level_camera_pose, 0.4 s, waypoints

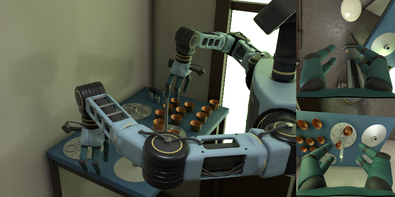R 110 575 1210, -13 99 7, -48 -1 -88, 61, tips 19 -39 131, 19 38 131, -19 38 131, -19 -38 131. L -151 623 822, 0 100 0, 19 0 98, 49, tips 19 33 131, 19 -32 131, -19 -32 131, -19 32 131. Base. Camera 825, 0 45 89, 100 0 0
R528644552487599507452499412061t500500500i500500500m500500500r500500500 L462656455500600500519500598049t500500500i500500500m500500500r500500500 B500500500

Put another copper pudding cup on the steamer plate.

R543644574486599500498500400061t500499500 L463656456500600500519500598049t500499500
